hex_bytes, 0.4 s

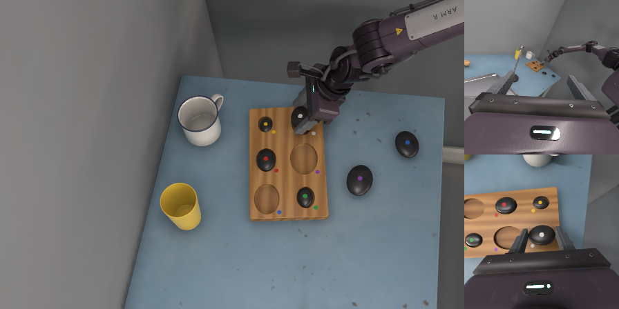R 10 1143 638, -47 88 0, 0 0 100, 56. L 241 869 -178, -39 7 92, 85 -35 39, 110. Camera 1196, -11 89 43, 99 12 0

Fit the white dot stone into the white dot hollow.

7EB81C81F8018088138597FF7FC7FD800800800000
